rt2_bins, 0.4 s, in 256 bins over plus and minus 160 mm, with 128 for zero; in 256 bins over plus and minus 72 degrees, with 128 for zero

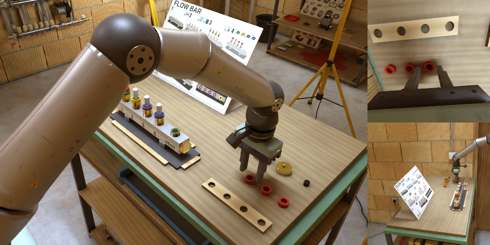R 632 -88 61, 0 0 -100, -2 100 0, 40. Base. Camera 83 -424 668, 54 59 -59, 74 -67 2

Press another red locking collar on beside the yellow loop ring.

0 128 128 122 128 128 128 163 128 128 128
